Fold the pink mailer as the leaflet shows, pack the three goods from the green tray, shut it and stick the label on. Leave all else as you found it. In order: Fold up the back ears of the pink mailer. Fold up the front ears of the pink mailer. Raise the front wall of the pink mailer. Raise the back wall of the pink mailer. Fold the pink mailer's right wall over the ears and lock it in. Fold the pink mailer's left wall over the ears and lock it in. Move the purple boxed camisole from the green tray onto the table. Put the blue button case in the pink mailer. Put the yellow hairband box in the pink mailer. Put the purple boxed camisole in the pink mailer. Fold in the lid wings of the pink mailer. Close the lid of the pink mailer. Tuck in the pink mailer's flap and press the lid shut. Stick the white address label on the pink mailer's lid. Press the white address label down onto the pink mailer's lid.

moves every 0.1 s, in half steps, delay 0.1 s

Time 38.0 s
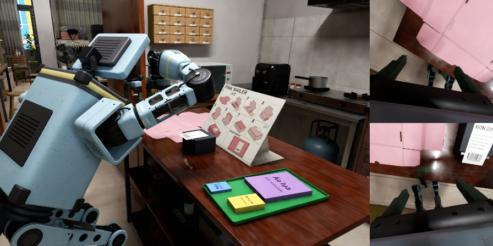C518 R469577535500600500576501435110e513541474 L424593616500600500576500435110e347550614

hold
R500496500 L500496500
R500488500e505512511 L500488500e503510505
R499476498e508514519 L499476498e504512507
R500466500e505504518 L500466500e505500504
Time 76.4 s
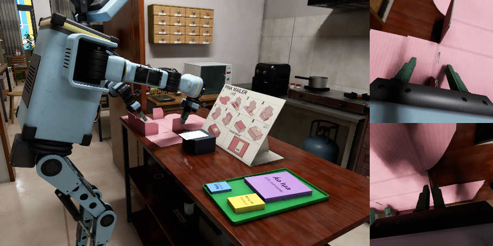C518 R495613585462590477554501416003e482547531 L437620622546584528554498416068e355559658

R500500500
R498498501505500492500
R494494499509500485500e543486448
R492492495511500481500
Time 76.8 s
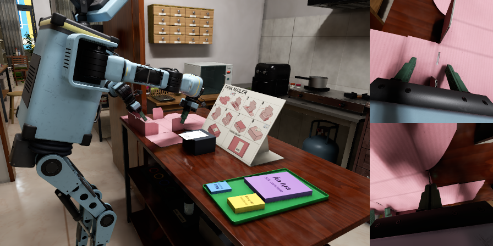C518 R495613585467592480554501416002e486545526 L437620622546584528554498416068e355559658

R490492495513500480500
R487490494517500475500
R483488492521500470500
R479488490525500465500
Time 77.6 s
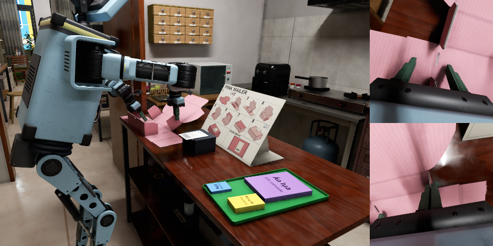C518 R488607581515598510554500416002e499537502 L437620622546584528554498416068e355558658

R474500486525500462500
R473506484525500462500
R474510486524500463500
R474514486524498463500e494526509
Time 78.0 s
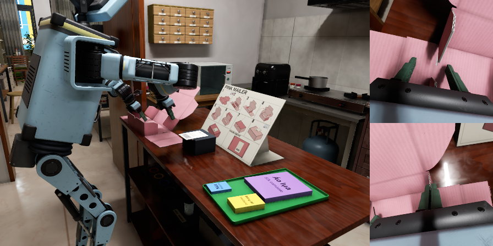C518 R483605578544585528553501415002e499538499 L437620622546584528554498416068e355559658

R476518485524498463500e490532514
R477522486522500464500e484542520
R480526487522500464500e480550525
R481526489522500467500e480550527
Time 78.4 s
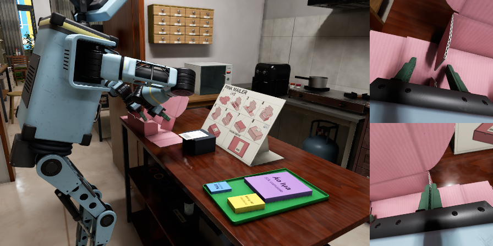C518 R478606574567561543554501416002e497546504 L437620622546584528554498416068e355558658

R487526492521500470500e479546526 L500508500
R492524495513500480500 L502508499503500501497
R499522498505500492500 L502508496
L503508493502500499479
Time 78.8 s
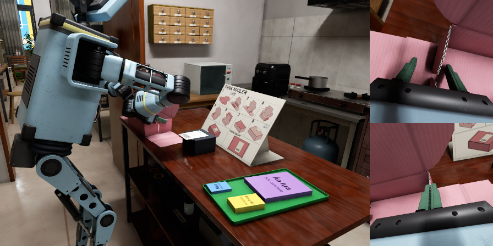C518 R474607572576542549554501416002e493553508 L437620622546584528554499416065e356559658

R504518502 L505508492
L505508492502500499460
L506508494502498499460
L504508495502498499470
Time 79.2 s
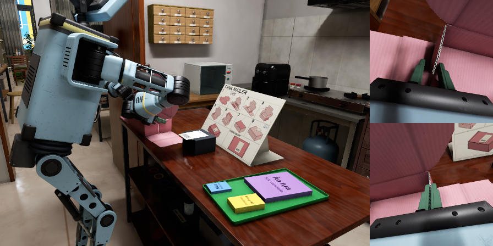C518 R474608572576542549554501416002e493553508 L438619620546584528554498416016e357559657

hold
hold
hold
R507516503495500503524 L500510500502500499500
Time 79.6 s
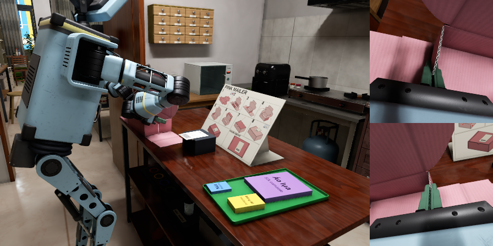C518 R474608572576542549554501416002e493553508 L439619620545584528554499416002e358560657

hold
R508514505498500504500
R508506505
R507504503498500501500
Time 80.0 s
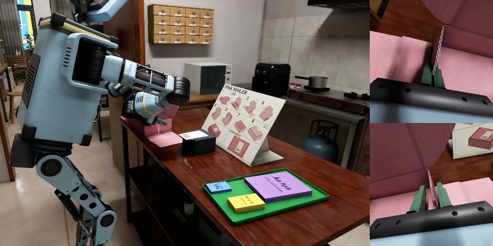C518 R474609572575545549554501416026e493553508 L439619620545584529554499416002e358560657

R499494498492500510500
R489482490485500521500
R481474486481500529500e515468483
R480472484479500530500
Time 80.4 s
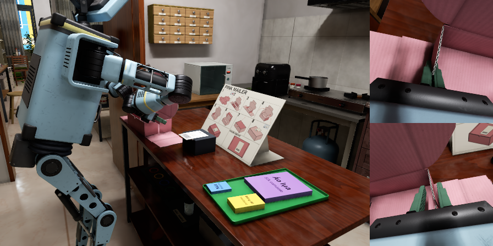C518 R472606570567559544554501416026e496549505 L439619620545584529554499416002e358560657

R487474480479500530500
R495478470482498531500
R512482456491492530500
R531484444501488531490e527458368
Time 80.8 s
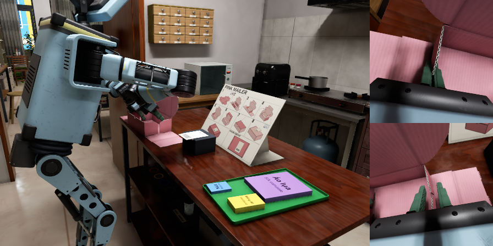C518 R471601564551578537556503417026e500542493 L439619620545584529554499416002e358560657

R545488433506486532500e516452330
R552488426509484532490e493454309
R554492422511482531500e468460307 L500506500501500497500
R554494422512484530494e447466322 L500502500497500495500
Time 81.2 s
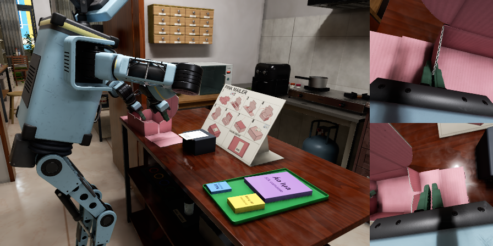C518 R481599548526585546562522425006e499533455 L439619620545584529554499416002e358560657

R551496424516484528500e432476347 L498494501494500494500
R546496432519486526500e430482376 L498486501493500493500
R538498444517488520500 L498474501489500490500
R529498460514492515500 L498468501484500489500
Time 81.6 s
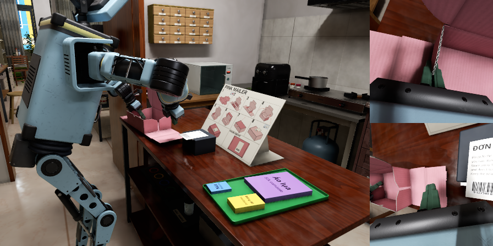C518 R491598533505581558563543435000e485529428 L438616620550583524554492416002e354558658

R512500482 L498464501477500486500
R498498504 L501464502476500485500
R484498523 L499474503
R478496533 L498488501
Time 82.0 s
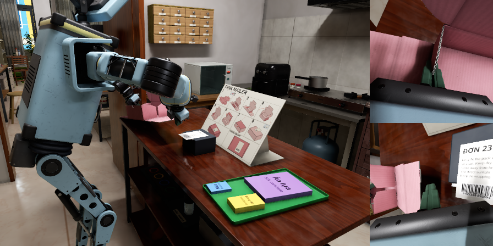C518 R491597533502579561563547438000e484529426 L438609620557581512552476418002e346554660

R476498540 L500502500503500501500
R472500542501498502510 L502516499507500503500
R468502542502498503508 L502530496513500508500
R467506545502498503504 L506536487516502511500e548520490
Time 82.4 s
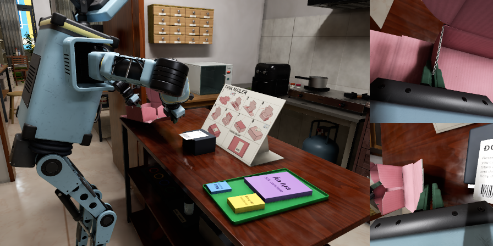C518 R486596541501579561563547438007e489530434 L438612621553583519554484417002e349556659

R474510541504498502500e525504543 L505538490518502512500
R478508536504498502530 L503534493518502512500
R479506530504496502500 L502526496512500507500
R480506525505496504540 L501518497
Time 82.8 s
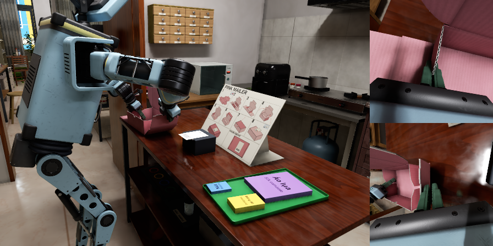C518 R481598549498577563563550440008e494531442 L439619620546584528554498416002e358559657

R482506524505498504540 L500510500
R481506526505498504540
R480510532504498502540 L498510501
R478512536501498502533
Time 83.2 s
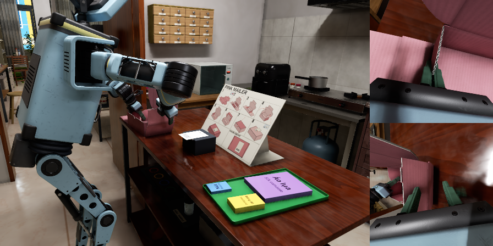C518 R477599555496575566563554443066e496534447 L439619620546584529554499416002e358560657

R476514540500500500500
R473516543
R472520545499500498500
R472526542496502498500e512524563
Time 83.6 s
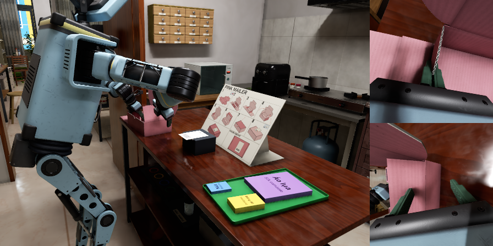C518 R471603564496575566563554443084e499540457 L439619620546584528554499416002e358560657

R476530537488504493500e512522571
R480532535481508489484e510522582
R484532527476512485500
R490530518472514482475
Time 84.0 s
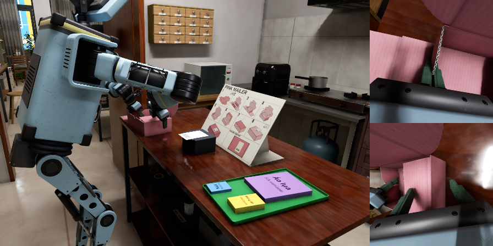C518 R467609570505582557562542434068e501544474 L439619620546584529554499416002e358560657

R498530508471514481500
R501530502471514481490
R503534498469514482500
R505536497469514482488e488504577
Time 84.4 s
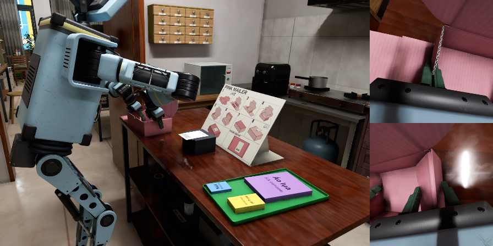C518 R466615571521590537559519421047e499546491 L439619620546584529554499416002e358560657

R505540497468512492500e487504568
R500540500471508502500e486506552
R500528500481504503500
R502508499
